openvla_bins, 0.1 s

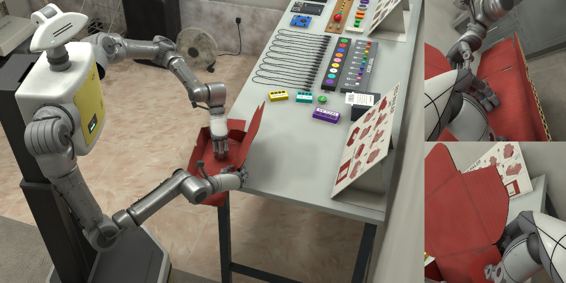R 90 100 1942, 22 -33 92, 98 11 -19, 11, tips 16 36 133, 25 64 135, 6 62 134, -11 60 131. L 20 34 2059, 5 74 67, -14 -65 74, 50, tips 13 -18 134, 25 -84 135, 7 -84 135, -11 -84 131. Base. Camera 2240, -4 -74 -67

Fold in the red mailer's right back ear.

126 134 121 125 127 129 44 127 124 129 128 132 128 128 132 129 128 131 128 128 128 128 128 128 128 124 128 128 128 128 128 128 128 128 128 128 128 128 128 128 128
